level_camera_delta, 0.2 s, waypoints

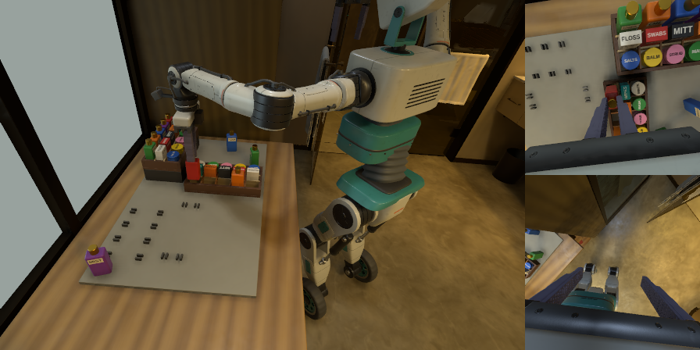R 351 222 1226, 0 100 0, 84 0 55, 128. L -197 514 753, 0 100 0, 4 0 100, 19. Base. Camera 664, 4 61 79, 100 -6 0

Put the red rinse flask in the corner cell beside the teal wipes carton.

R500500500 L500504501499500500496 B500500500
